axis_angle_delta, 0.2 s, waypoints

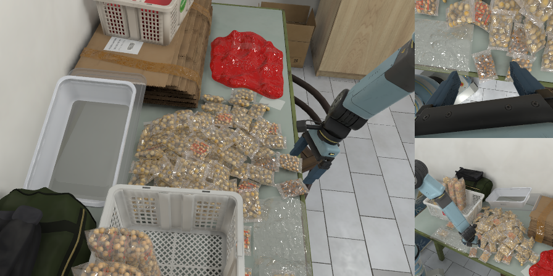R 621 -77 117, 16 30 -94, 88 -47 0, 94. Camera 306 596 936, 50 -47 -73, -64 -77 5

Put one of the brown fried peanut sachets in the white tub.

position: 0.0 0.0 -0.4; rotation: 0.04 0.11 0.99 0.2
